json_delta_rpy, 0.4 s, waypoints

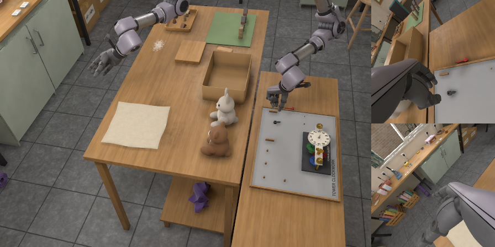R 774 -275 354, 87 -8 -49, -31 -86 -40, 96, tips 15 -12 123, 26 105 124, 5 106 125, -16 106 122, -40 102 103. L 229 316 109, 25 13 -96, 47 85 24, 24, tips 15 -27 124, 22 -67 125, 5 -67 125, -11 -40 66, -27 -37 60. Base. Camera 1312 867 1305, -45 -50 -74, -69 72 -6

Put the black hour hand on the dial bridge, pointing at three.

{"right": {"position": {"x": 0.1, "y": -0.4, "z": 0.1}, "thumb": {"thumb_x": 0.0, "thumb_y": 0.1, "thumb_z": 0.0}}, "left": {"position": {"x": 10.1, "y": 9.4, "z": -85.1}, "rotation": {"roll": -7.6, "pitch": 14.6, "yaw": -0.5}, "grip": 0.26, "thumb": {"thumb_x": 0.0, "thumb_y": 0.0, "thumb_z": 0.2}, "index": {"index_x": -0.4, "index_y": -0.1, "index_z": 0.6}, "middle": {"middle_x": 0.0, "middle_y": 0.1, "middle_z": 0.3}, "ring": {"ring_x": -0.2, "ring_y": -0.4, "ring_z": -0.5}, "little": {"little_x": -0.3, "little_y": -0.2, "little_z": -0.4}}}
